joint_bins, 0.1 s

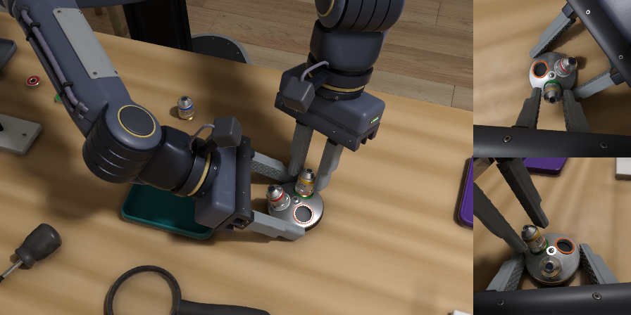R joints -1 81 13 28 24 56 96, 750 30 816, 26 78 -57, 95 -32 0, 69. L joints -14 74 -22 26 16 70 124, 733 60 847, 21 -27 -94, -86 -51 -5, 27. Torso joints 421. Camera 1092 -118 1418, -58 14 -80, 31 95 -5

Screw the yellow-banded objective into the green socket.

128 128 128 128 128 128 128 131 127 130 118 126 139 130 149 22 128
